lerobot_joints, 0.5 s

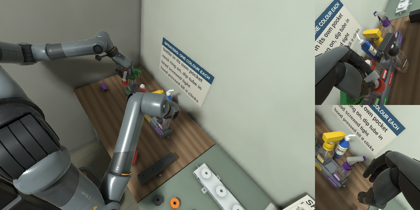R joints -1 30 -6 131 19 -87 23, 496 -278 289, 0 0 -100, 100 0 0, 33, tips 17 22 123, 26 72 124, 6 71 124, -15 71 121. L joints 34 38 -37 101 59 -65 -11, 590 81 244, 0 0 -100, -55 84 0, 12, tips 17 -33 123, 25 -62 125, 6 -61 124, -14 -59 121. Torso joints 788. Base. Camera 99 -500 907, 53 36 -77, 64 -76 9
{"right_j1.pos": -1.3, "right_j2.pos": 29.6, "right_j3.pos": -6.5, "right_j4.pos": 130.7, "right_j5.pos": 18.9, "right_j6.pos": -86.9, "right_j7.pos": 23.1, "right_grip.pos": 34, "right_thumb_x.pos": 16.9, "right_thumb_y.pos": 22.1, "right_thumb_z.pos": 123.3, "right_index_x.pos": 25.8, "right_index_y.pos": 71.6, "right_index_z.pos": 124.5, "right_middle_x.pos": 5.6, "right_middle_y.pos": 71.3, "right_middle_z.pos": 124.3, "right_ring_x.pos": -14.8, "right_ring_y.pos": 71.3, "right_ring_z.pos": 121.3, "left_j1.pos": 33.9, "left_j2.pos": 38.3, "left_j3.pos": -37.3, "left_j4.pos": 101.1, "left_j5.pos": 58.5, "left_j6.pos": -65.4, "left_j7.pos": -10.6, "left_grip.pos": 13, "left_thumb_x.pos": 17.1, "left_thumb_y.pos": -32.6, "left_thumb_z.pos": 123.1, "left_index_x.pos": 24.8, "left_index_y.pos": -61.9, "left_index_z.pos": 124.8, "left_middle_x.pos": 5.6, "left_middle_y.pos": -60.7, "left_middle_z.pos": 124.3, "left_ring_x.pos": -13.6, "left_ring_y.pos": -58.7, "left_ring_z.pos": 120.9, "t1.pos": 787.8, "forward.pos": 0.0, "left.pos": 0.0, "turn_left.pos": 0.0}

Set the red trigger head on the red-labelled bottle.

{"right_j1.pos": -1.4, "right_j2.pos": 29.6, "right_j3.pos": -6.5, "right_j4.pos": 130.7, "right_j5.pos": 18.9, "right_j6.pos": -86.9, "right_j7.pos": 23.1, "right_grip.pos": 34, "right_thumb_x.pos": 17.0, "right_thumb_y.pos": 21.8, "right_thumb_z.pos": 123.3, "right_index_x.pos": 25.8, "right_index_y.pos": 71.7, "right_index_z.pos": 124.5, "right_middle_x.pos": 5.6, "right_middle_y.pos": 71.0, "right_middle_z.pos": 124.2, "right_ring_x.pos": -14.9, "right_ring_y.pos": 71.1, "right_ring_z.pos": 121.2, "left_j1.pos": 37.5, "left_j2.pos": 30.0, "left_j3.pos": -40.6, "left_j4.pos": 98.4, "left_j5.pos": 37.4, "left_j6.pos": -68.7, "left_j7.pos": 17.7, "left_grip.pos": 0, "left_thumb_x.pos": 19.3, "left_thumb_y.pos": -53.3, "left_thumb_z.pos": 115.9, "left_index_x.pos": 23.9, "left_index_y.pos": -49.2, "left_index_z.pos": 120.6, "left_middle_x.pos": 5.6, "left_middle_y.pos": -55.1, "left_middle_z.pos": 122.1, "left_ring_x.pos": -13.6, "left_ring_y.pos": -54.9, "left_ring_z.pos": 119.4, "t1.pos": 787.8, "forward.pos": 0.1, "left.pos": 0.0, "turn_left.pos": 0.0}
